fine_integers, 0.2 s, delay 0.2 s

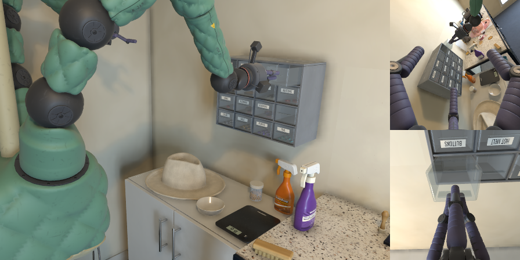R 716 -274 596, 100 -1 0, 1 87 -50, 7. L 463 217 725, 21 -98 -7, -94 -18 -30, 102. Camera -207 -887 722, 65 70 -29, 74 -68 2
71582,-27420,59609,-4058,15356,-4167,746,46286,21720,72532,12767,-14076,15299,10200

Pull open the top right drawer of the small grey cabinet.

67886,-27393,59559,-4103,15361,-4126,0,46209,21683,72577,12764,-14083,15312,10198
